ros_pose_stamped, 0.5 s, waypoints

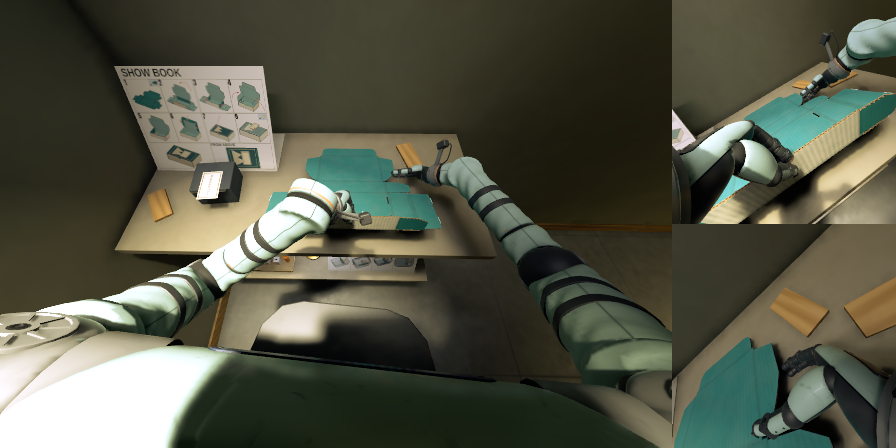R 612 -132 46, 8 96 -26, 64 -25 -73, 70, tips 12 -2 105, 18 80 105, 3 81 106. L 373 0 141, -9 -35 -93, -99 -4 11, 0, tips 13 -34 104, 18 -44 106, 4 -44 105. Base. Head 6 56. Camera 111 6 603, 47 5 -88, 10 -100 -1
right_pose: {position: {x: 0.6116, y: -0.1323, z: 0.0462}, orientation: {x: -0.754, y: -0.248, z: -0.237, w: 0.560}}
right_gripper: {position: 0.0696}
right_thumb: {thumb_x: 0.0125, thumb_y: -0.0017, thumb_z: 0.1047}
right_index: {index_x: 0.0177, index_y: 0.0804, index_z: 0.1052}
right_middle: {middle_x: 0.0035, middle_y: 0.0806, middle_z: 0.1055}
left_pose: {position: {x: 0.3727, y: 0.0002, z: 0.1410}, orientation: {x: 0.717, y: -0.673, z: 0.088, w: 0.158}}
left_gripper: {position: 0.0000}
left_thumb: {thumb_x: 0.0131, thumb_y: -0.0343, thumb_z: 0.1043}
left_index: {index_x: 0.0181, index_y: -0.0438, index_z: 0.1059}
left_middle: {middle_x: 0.0040, middle_y: -0.0442, middle_z: 0.1054}
base: {forward: 0.0000, left: 0.0000, turn_left: 0.000}
head: {pan: 0.097, tilt: 0.982}

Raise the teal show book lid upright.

right_pose: {position: {x: 0.6088, y: -0.0955, z: 0.0453}, orientation: {x: -0.754, y: -0.246, z: -0.236, w: 0.561}}
right_thumb: {thumb_x: 0.0125, thumb_y: -0.0016, thumb_z: 0.1047}
right_index: {index_x: 0.0177, index_y: 0.0805, index_z: 0.1052}
right_middle: {middle_x: 0.0035, middle_y: 0.0808, middle_z: 0.1055}
left_pose: {position: {x: 0.3715, y: 0.0001, z: 0.1336}, orientation: {x: 0.718, y: -0.673, z: 0.094, w: 0.152}}
left_thumb: {thumb_x: 0.0162, thumb_y: -0.0623, thumb_z: 0.0893}
left_index: {index_x: 0.0152, index_y: -0.0228, index_z: 0.0949}
left_middle: {middle_x: 0.0041, middle_y: -0.0353, middle_z: 0.1004}
base: {forward: 0.0001, left: 0.0000, turn_left: 0.000}
